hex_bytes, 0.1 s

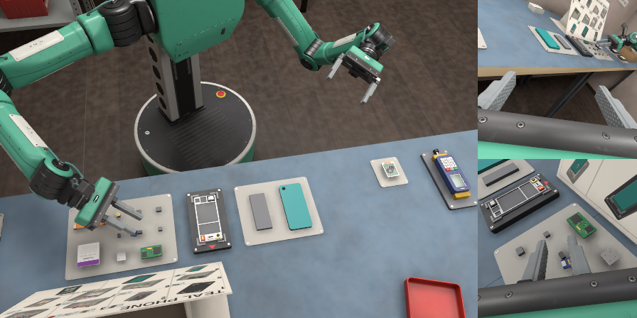R -234 882 420, 80 56 -24, -29 0 -96, 28. L 327 841 830, -52 19 -83, -83 -34 45, 110. Base. Camera 1755, 1 82 57, 100 -2 0

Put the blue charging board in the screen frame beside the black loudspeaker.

7D98168028838117AFBEC800800800800800800000800800800
